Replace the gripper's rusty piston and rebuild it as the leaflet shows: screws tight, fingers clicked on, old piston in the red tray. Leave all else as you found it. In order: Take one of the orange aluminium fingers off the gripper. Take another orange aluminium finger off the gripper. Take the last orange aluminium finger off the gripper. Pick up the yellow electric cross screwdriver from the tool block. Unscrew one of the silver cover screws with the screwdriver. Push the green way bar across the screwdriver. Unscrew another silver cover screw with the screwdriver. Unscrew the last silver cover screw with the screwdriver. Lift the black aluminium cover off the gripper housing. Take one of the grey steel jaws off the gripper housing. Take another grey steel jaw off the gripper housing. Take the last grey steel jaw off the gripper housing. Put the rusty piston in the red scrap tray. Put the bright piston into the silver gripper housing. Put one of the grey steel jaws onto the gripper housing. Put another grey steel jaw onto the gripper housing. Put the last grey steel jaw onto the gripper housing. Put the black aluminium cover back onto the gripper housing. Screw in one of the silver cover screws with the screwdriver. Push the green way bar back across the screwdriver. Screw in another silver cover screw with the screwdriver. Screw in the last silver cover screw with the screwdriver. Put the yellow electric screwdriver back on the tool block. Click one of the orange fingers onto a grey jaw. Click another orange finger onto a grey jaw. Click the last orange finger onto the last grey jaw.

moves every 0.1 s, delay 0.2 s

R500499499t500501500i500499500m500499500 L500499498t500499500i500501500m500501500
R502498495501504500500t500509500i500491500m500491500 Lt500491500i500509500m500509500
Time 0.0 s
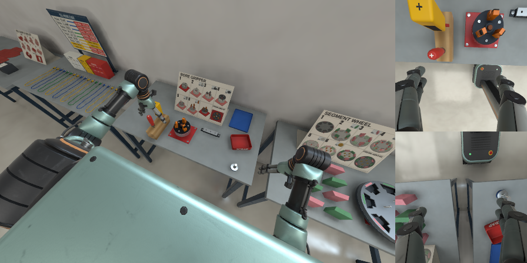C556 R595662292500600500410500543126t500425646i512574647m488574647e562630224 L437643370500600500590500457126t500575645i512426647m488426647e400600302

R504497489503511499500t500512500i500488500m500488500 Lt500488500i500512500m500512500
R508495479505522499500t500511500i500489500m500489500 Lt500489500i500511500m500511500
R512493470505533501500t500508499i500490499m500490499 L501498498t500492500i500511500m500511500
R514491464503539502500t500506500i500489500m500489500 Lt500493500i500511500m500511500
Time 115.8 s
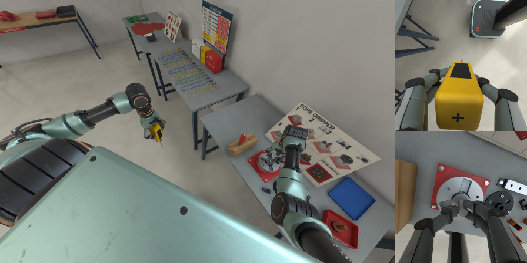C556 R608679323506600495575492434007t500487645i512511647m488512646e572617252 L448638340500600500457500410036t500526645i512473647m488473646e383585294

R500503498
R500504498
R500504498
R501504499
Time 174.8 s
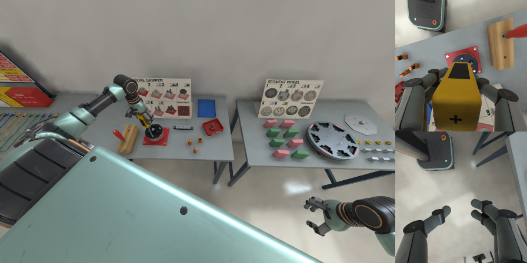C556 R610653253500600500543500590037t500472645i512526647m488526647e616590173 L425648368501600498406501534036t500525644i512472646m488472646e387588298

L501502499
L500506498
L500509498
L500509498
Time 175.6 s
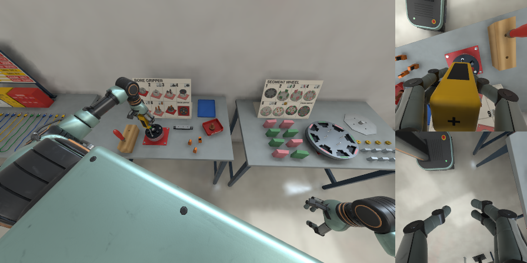C556 R610653254499600501543500590037t500472645i512526647m488526647e615590175 L425650369500600499406501534036t500524644i512472646m488472646e389592299

hold
L498508498
L498508498
hold
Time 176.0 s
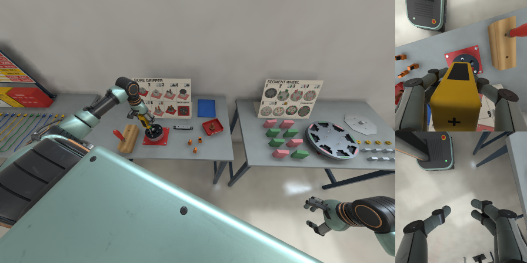C556 R610653253499600501543500590037t500472645i512526647m488526647e615590174 L425650369500600499406501534036t500524644i512472646m488472646e389592299

hold
hold
hold
L498508499
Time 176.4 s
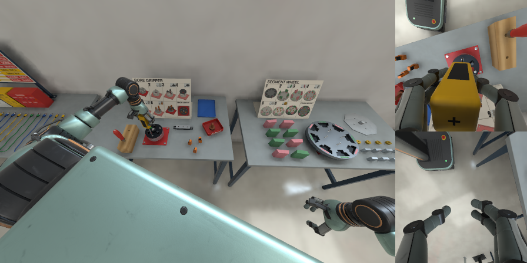C556 R610653253499600501543500590037t500472645i512526647m488526647e615590174 L425651369500600499406501534036t500524644i512472646m488472646e389592299

hold
hold
hold
L498508499
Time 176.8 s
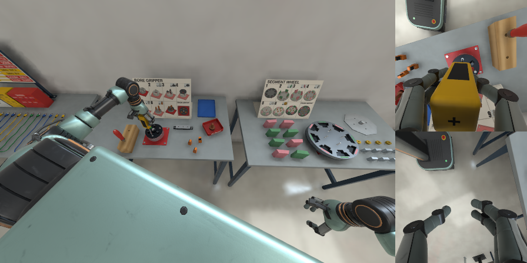C556 R610653253499600501543500590037t500472645i512526647m488526647e615590174 L425651369500600499406501534036t500524644i512472646m488472646e389592299

hold
hold
L498508499
hold
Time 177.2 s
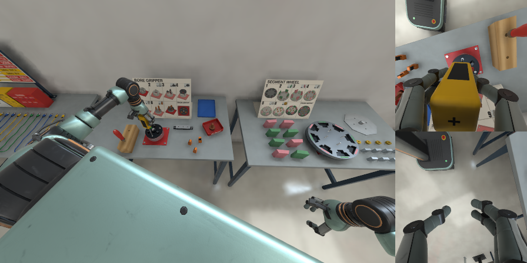C556 R610653253499600501543500590037t500472645i512526647m488526647e615590174 L425651369500600499406501534036t500524644i512472646m488472646e389592299

hold
L498507499
L498508499
hold
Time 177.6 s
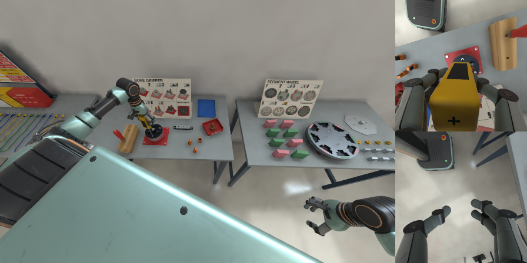C556 R610653253500600501543500590037t500472645i512526647m488526647e615590175 L425651369500600499406501533036t500524644i512471646m488472646e389593299

hold
hold
hold
hold
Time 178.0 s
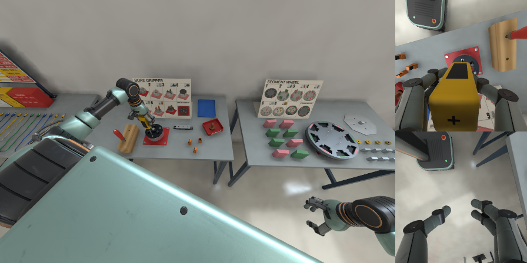C556 R610653254500600501543500590037t500472645i512526647m488526647e615590175 L425651368500600499405501532036t500524644i512471646m488472646e389592299

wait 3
L499506500499496500500
L499503500499491500500
L499497500500494499500
L498490499
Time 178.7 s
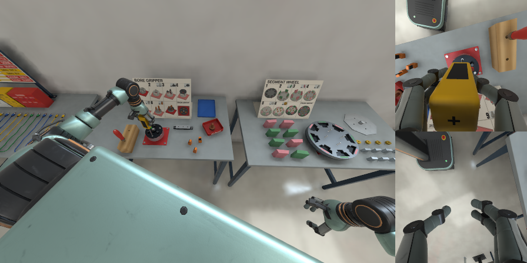C556 R610653253500600501543500590037t500472645i512526647m488526647e615590174 L425651368500600499404501527036t500524644i512471646m488472646e389593299

L499483498
L499479499
L496483505
L491488514
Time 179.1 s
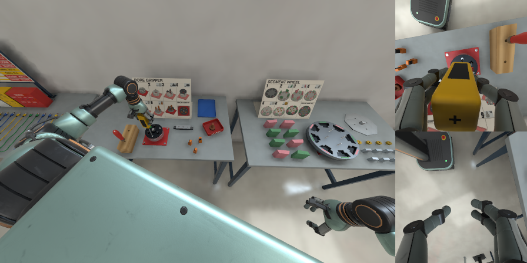C556 R610653253500600500543500590037t500472645i512526647m488526647e616589173 L425647367501600499403501524036t500525644i512472646m488472646e386586298

L484493526500500499500
L479497534500500498500
L481500530
L487502520
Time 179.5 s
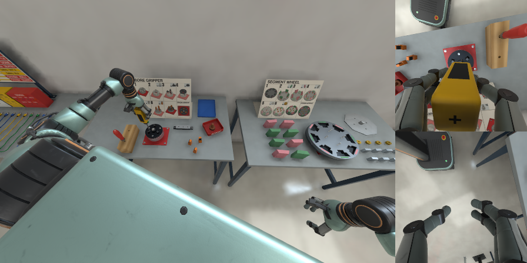C556 R610653253500600500543500590037t500472645i512526647m488526647e616590174 L420643377502600499403503524036t500525644i512472646m488472646e392590304

L494506508501500500500
L498510500
L500507497
hold
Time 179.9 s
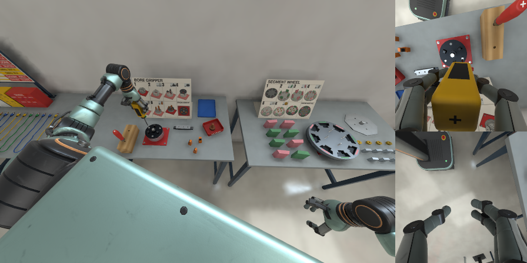C556 R610653253500600500543500590037t500472645i512526647m488526647e616589173 L415646384504600499403504524036t500525644i512472646m488472646e397593306

hold
hold
L500498499
hold
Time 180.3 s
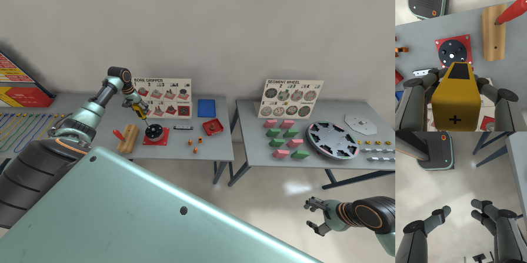C556 R610653253500600500543500590037t500472645i512526647m488526647e616590173 L415647384504600499403504524036t500525644i512472646m488472646e398594307

L499498499
L499499500
hold
hold
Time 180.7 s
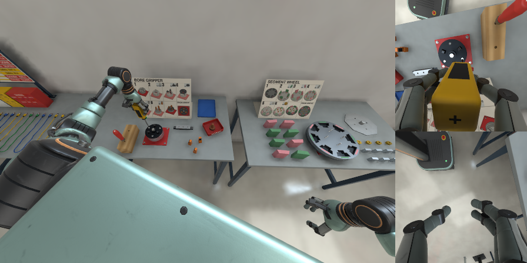C556 R610653253500600500543500590037t500472645i512526647m488526647e616590173 L415647384504600499403504524036t500525644i512472646m488472646e398594307

hold
L501500498
L501503497
L501506497t500476491i500522494m500522493
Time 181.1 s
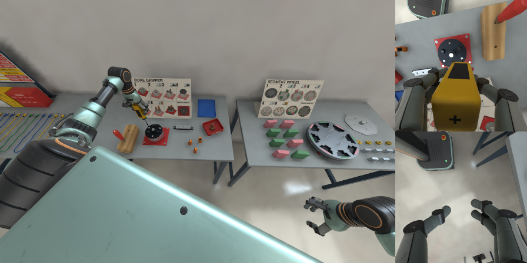C556 R610653253500600500543500590037t500472645i512526647m488526647e616590173 L415648385504600499403504524036t500525644i512472646m488472646e398594307

L500508498
L500509498
L500510498
hold
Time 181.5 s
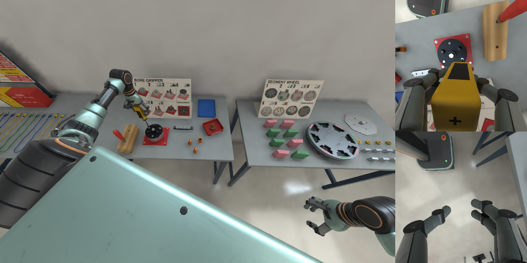C556 R610653253500600501543500590037t500472645i512526647m488526647e615590174 L415650385504600500403503524036t500525644i512472646m488472646e399595307

hold
L498509500
hold
hold
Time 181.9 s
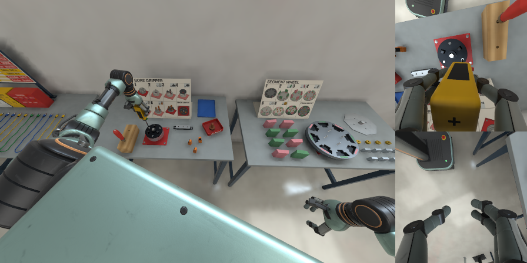C556 R610653253499600501543500590037t500472645i512526647m488526647e615590174 L415651385503600500403503524036t500525644i512472646m488472646e399596308

hold
hold
L499509498
hold
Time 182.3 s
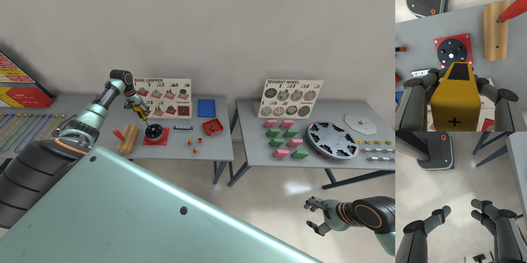C556 R610653253499600501543500590037t500472645i512526647m488526647e615590174 L415651385503600500403503524036t500525644i512472646m488472646e399596308

hold
L498509499
hold
hold
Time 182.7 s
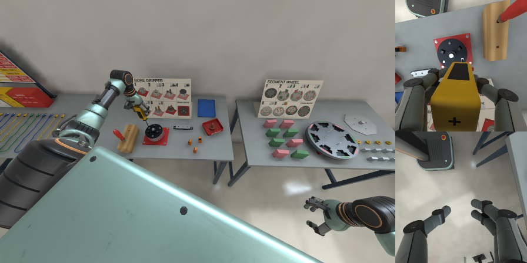C556 R610653253499600501543500590037t500472645i512526647m488526647e615590174 L415651385503600500403503524036t500525644i512472646m488472646e399596308

L499509498
hold
hold
L499509499
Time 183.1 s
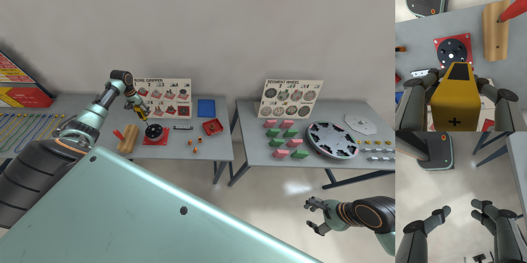C556 R610653253499600501543500590037t500472645i512526647m488526647e615590174 L415651385503600500403503524036t500525644i512472646m488472646e399596308

hold
hold
hold
L499509499i500524493m500520494
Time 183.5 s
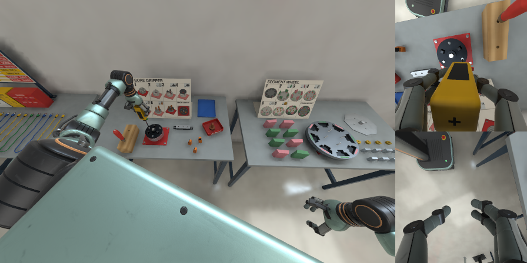C556 R610653253499600501543500590037t500472645i512526647m488526647e615590174 L415651385503600500403503523036t500525644i512471646m488473646e399596308

L499509500
hold
L499510500
hold
L499509499
hold
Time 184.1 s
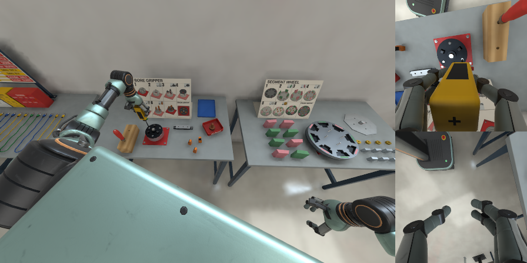C556 R610653254499600501543500590037t500472645i512526647m488526647e615590175 L415651386503600500403503522036t500525644i512471646m488473646e399596308

hold
hold
hold
L499507499499496500500
L499505499499492500500
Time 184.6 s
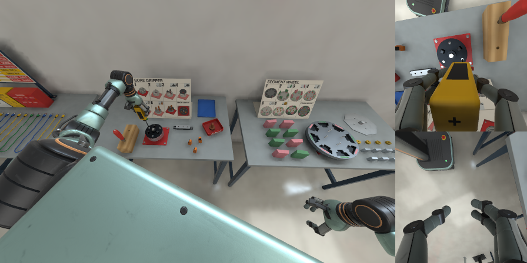C556 R610653253499600501543500590037t500472645i512526647m488526647e615590174 L415651385503600500403503522036t500525644i512471646m488473646e399596308

L499499499500494499500
L499492499
L499485499i500522494m500521494
L499479498500500500500
